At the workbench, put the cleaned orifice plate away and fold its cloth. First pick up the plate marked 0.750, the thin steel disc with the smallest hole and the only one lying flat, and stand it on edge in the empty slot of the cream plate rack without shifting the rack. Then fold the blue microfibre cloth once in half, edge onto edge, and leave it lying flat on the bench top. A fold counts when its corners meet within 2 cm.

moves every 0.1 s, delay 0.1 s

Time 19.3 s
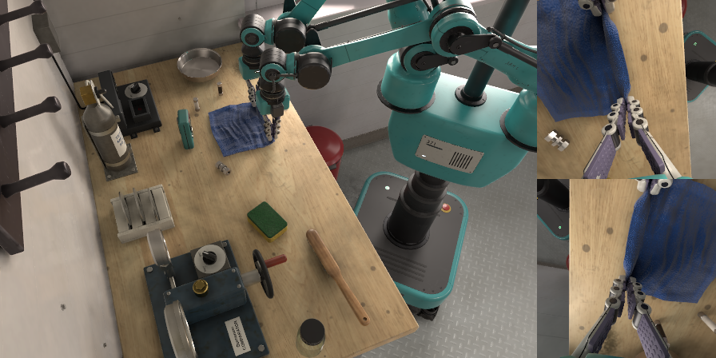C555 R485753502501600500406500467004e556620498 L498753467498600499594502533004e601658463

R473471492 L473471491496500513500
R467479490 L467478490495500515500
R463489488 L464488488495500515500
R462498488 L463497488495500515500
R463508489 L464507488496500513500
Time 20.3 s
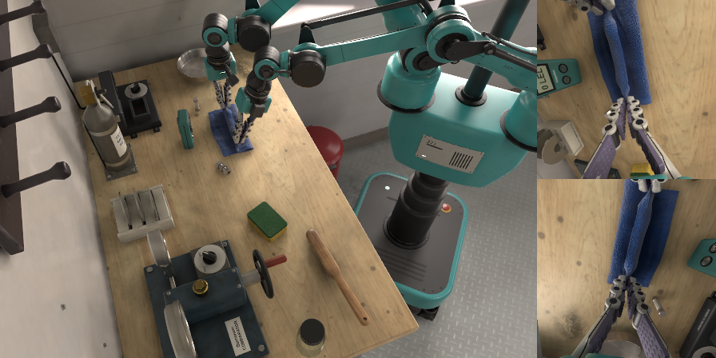C555 R461749494501600500406501467004e545627495 L474749459468594489589534531004e599664462

R496507499 L496507499
hold
R501500500
hold
hold
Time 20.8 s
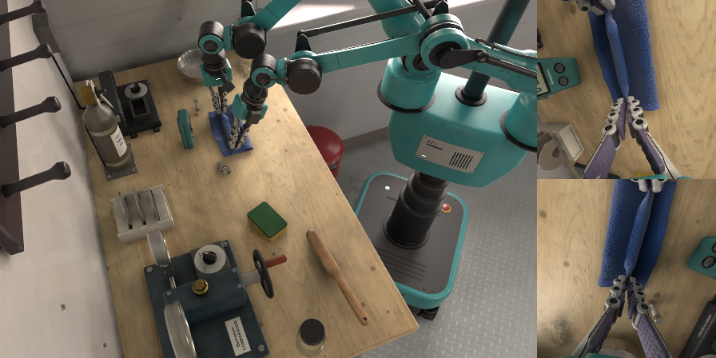C555 R458753493500600500406500467004e542630495 L471753458466593488588536531004e597668462

hold
L502498500
R501498501500500500514 L502498500500500500514
hold
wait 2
R500497500 L500498500499500501500
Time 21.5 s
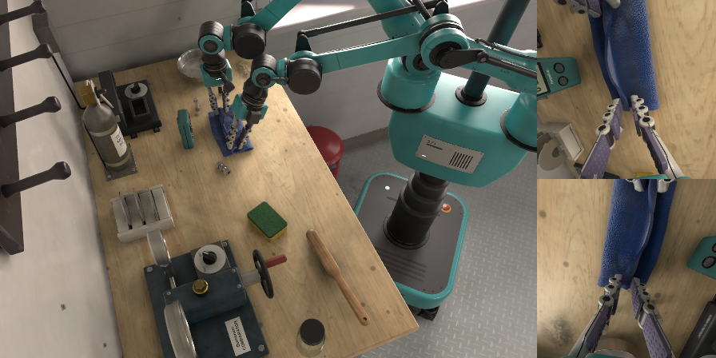C555 R458753493500600500406500467018e542630495 L472753458467593488588535531018e597668462

R497496498 L497497499499500503500
R493494497 L494495498499500504500
R489492496 L490492497498500506500
R487487496 L488486496498500506500
R487479496 L488479496498500507500
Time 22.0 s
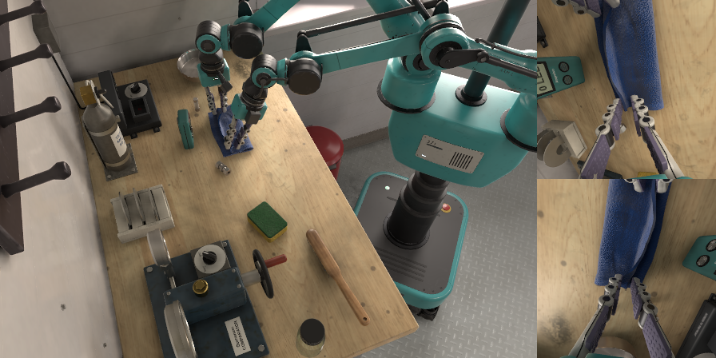C555 R457752493500600500406500467018e541631494 L470753458464592487587538531018e597668462

R490473496 L491473497
R495471498 L496471498499500504500
R499475499 L500475500499500502500
hold
hold
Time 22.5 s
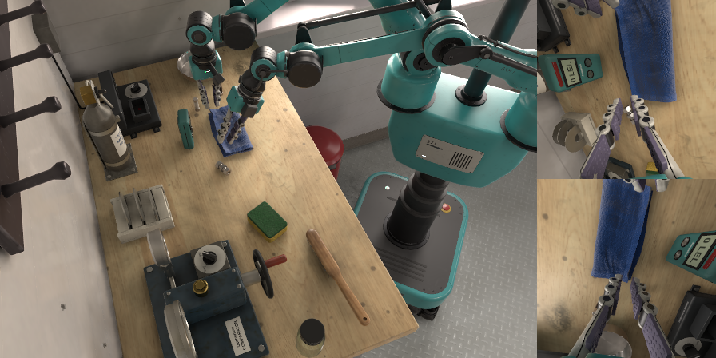C555 R452743491501600500406500467018e543629494 L466743456458589485584545530018e598665462

hold
hold
hold
hold
hold
hold
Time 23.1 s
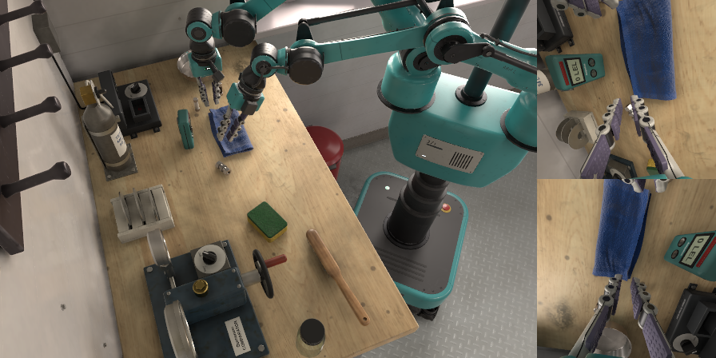C555 R452742491500600500406500467018e544628494 L466742456457589485584545530018e599664462

L502497501
L503496501
hold
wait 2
R504508502 L499506499500500501500
R507518503 L497515499499500502500
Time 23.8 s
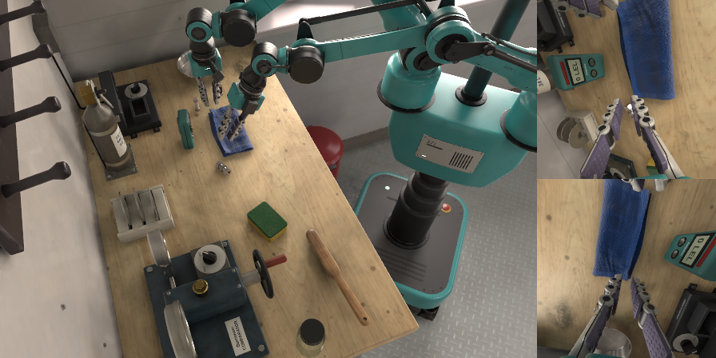C555 R452742491500600500406500467018e544628494 L466741456457589485584545530018e599663462

R508527503 L495524498499500503500
R508530503 L495528498499500503500
R507527502 L496525499
R505521501 L498520499
R503514500 L500513500
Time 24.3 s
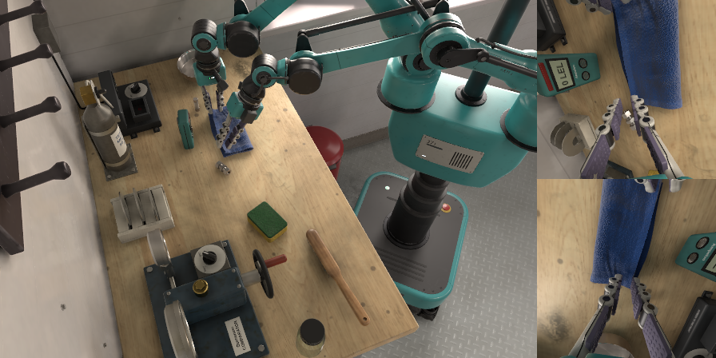C555 R454752492500600500406500467018e540631494 L464750456455588484583548529018e597668462

R501509500 L501509500
L501504500
hold
hold
R501494500 L502494501
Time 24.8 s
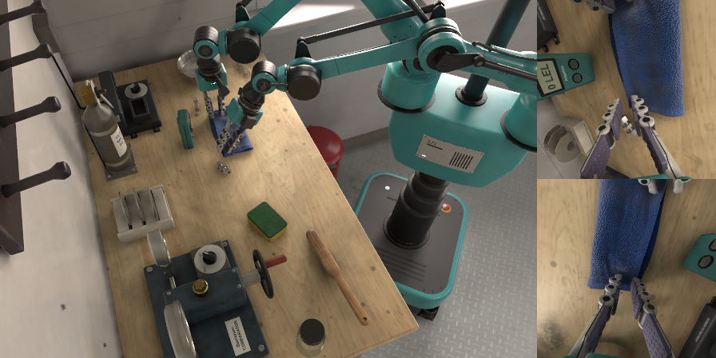C555 R455756492500600500406500467018e538633494 L464754455454588484583548529017e596671462

R500486500 L503486501500500499500
R500472500 L507472502500500498500
R501458501 L510460503501500498500
R504447501 L514450505501500498500
R507443502 L517446506501500498500
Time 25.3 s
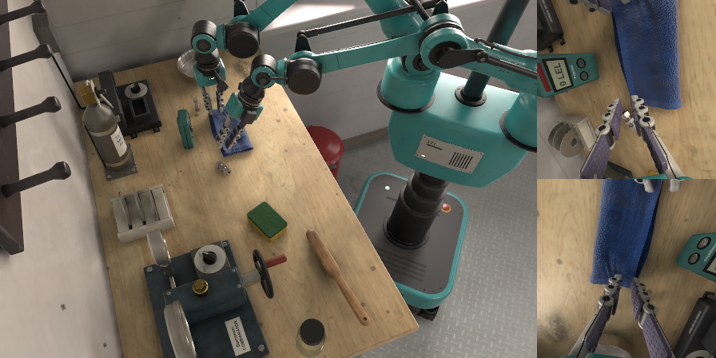C555 R454749492501600500406500467018e541630494 L465748456456588484583547529018e598667462

R511443504 L519446507501500498500
R513447505 L520449507501500498500
R514457505 L517459506
R512468504 L514470505
R508481503 L509482503
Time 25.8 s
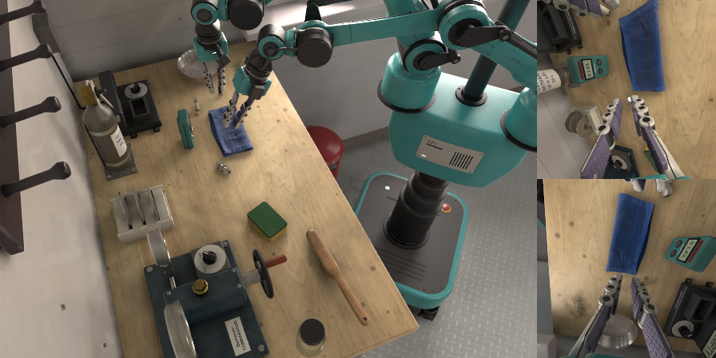C555 R458729493500600500406500467018e554621495 L472728458459590485585544530018e604653463

hold
hold
R502497501
hold
hold
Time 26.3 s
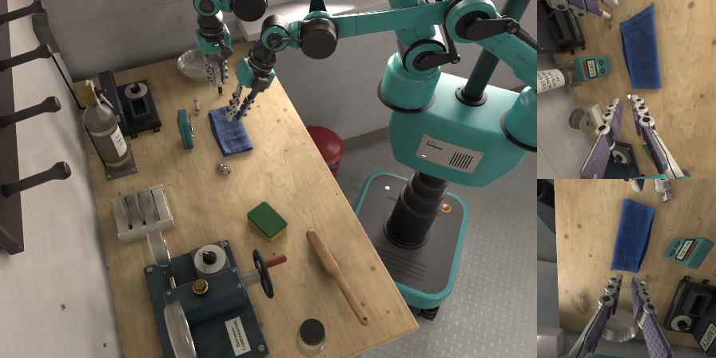C555 R459724494500600500406500467018e557620495 L473724459459590486585544530018e606650463

hold
R503499496 L506497490501500497500
R504500490 L511495478502500493500
R507501478 L520492462503500489500
R510503466 L528489451505500485500
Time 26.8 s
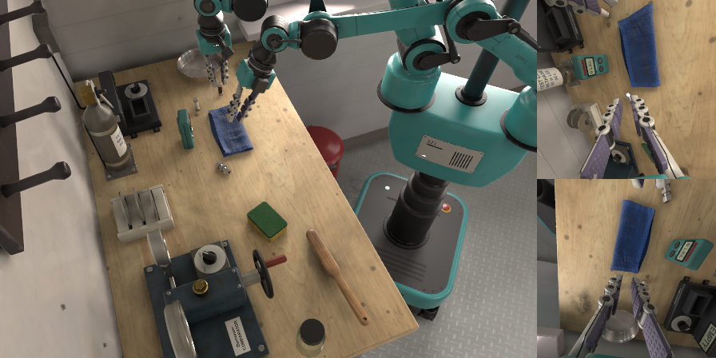C555 R460725493500600500406500467018e557619495 L475724457461591486586541531018e606650462

R512505455 L536486446506500483500
R514508448 L542484445506500482500
R515513445 L546483448506500482500
R515517445 L548482453506500483500
R515524448 L544483461505500485500
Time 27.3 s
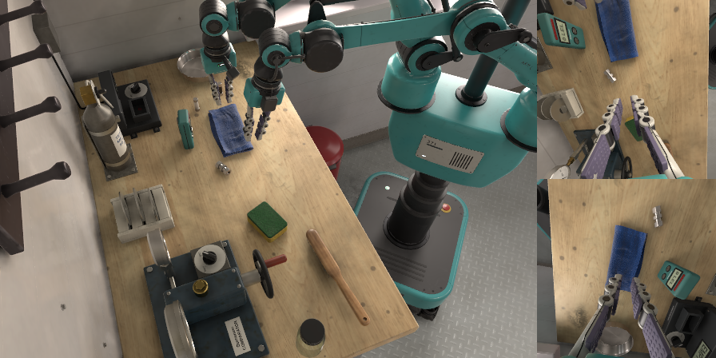C555 R464728476500600500406500467018e558619489 L488719436482598494593519533018e607649451

R513531452 L539485469504500487500
R510539462 L530488478503500490500
R507543472 L522491485502500493500
R504538483 L513494492
R502530491
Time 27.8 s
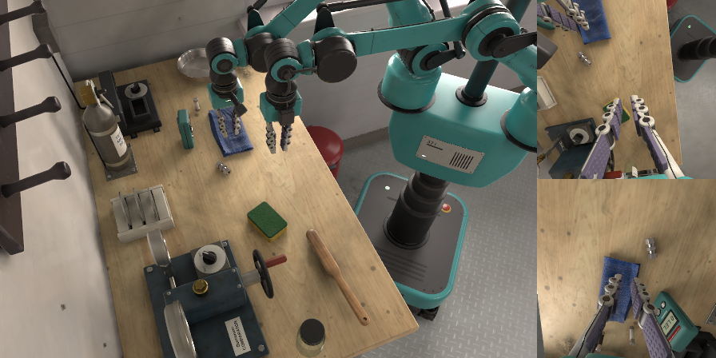C555 R468739459500600500406500467018e553623482 L502715424498600499594502533018e609647445

R501523496
R499521498
R499518499
R498515499
R499510500
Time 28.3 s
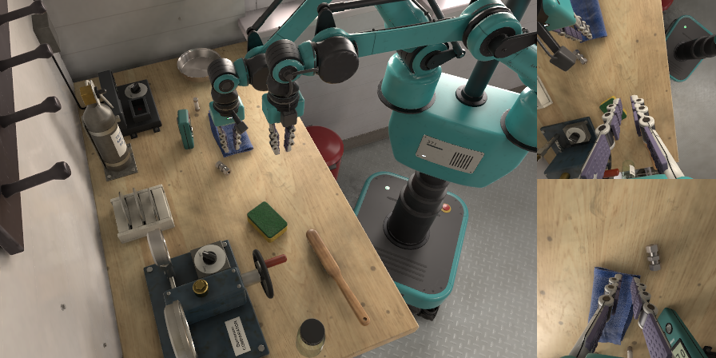C555 R468753455500600500406500467018e546628479 L504714423500600500594500533018e610646445

R500507500
hold
hold
hold
R500494501
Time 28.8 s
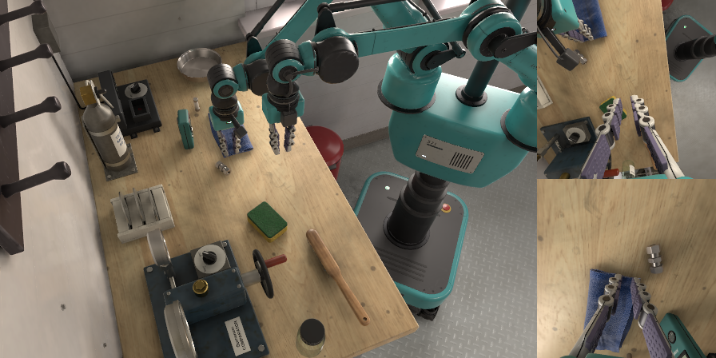C555 R468756455500600500406500467018e544630478 L504714423500600500594500533018e609647445

R501486501
R502472503
R504459505
R506449509
R508445513
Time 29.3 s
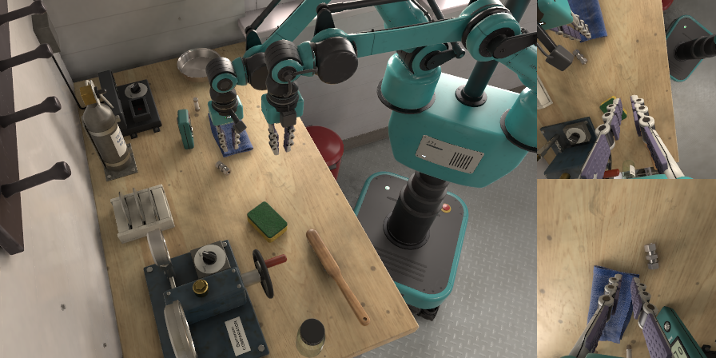C555 R468749455500600500406500467018e548627480 L504714423500600500594500533018e609647445

R510445518
R511447522
R513450526
R515454527
R514463525
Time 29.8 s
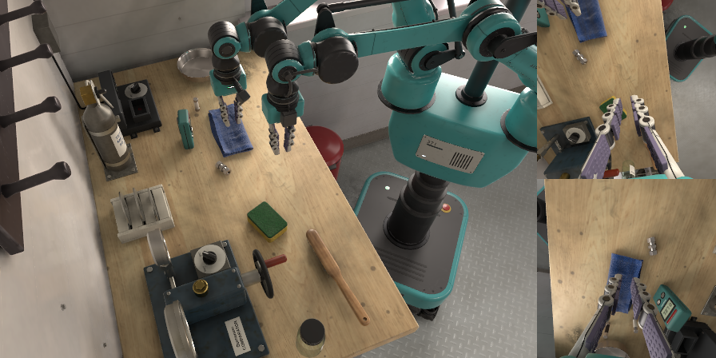C555 R471729462500600500406500467018e561618486 L504714423500600500594500533018e609647445

R511474519
R507484512
R504492506
hold
hold
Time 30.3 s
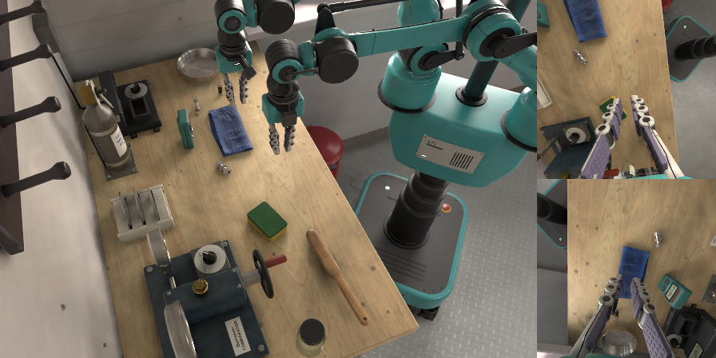C555 R475719469500600500406500467018e570614489 L504714423500600500594500533018e609647445

hold
hold
hold
hold
hold
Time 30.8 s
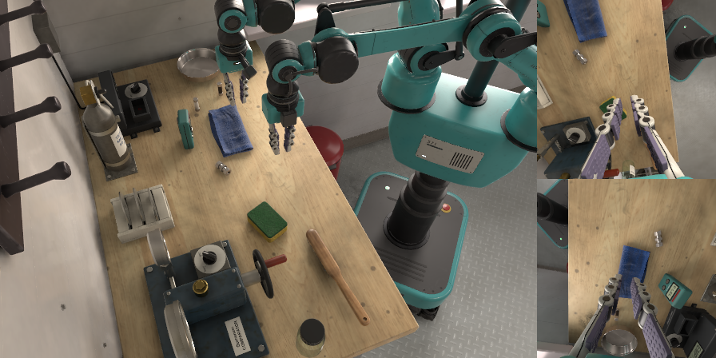C555 R475719469500600500406500467018e570614489 L504714423500600500594500533018e609647445

hold
hold
hold
hold
hold
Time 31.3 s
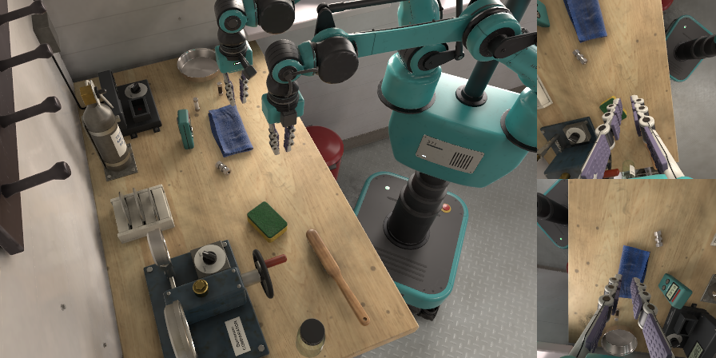C555 R475719469500600500406500467018e570614489 L504714423500600500594500533018e609647445

done
